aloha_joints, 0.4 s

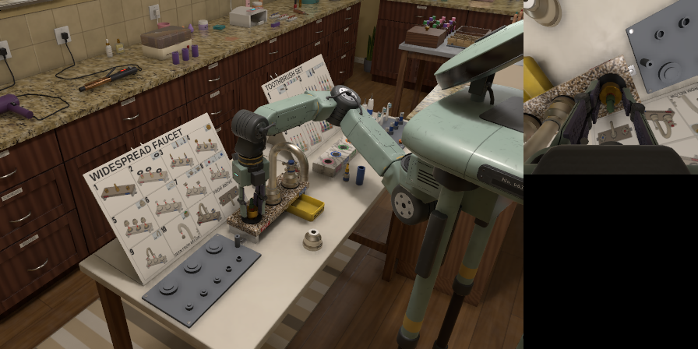R joints 15 111 -76 108 -65 96 108, 541 306 942, 0 0 -100, 18 98 0, 35. Torso joints 579. Base. Camera -210 918 1664, 64 -55 -54, -65 -76 0
[0.254, 1.938, -1.319, 1.888, -1.140, 1.681, 1.886, 0.29, 0.579, 0.000, 0.000, 0.000]

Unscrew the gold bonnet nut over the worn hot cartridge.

[0.251, 1.935, -1.319, 1.886, -1.143, 1.683, 1.865, 0.20, 0.579, 0.000, 0.000, 0.000]
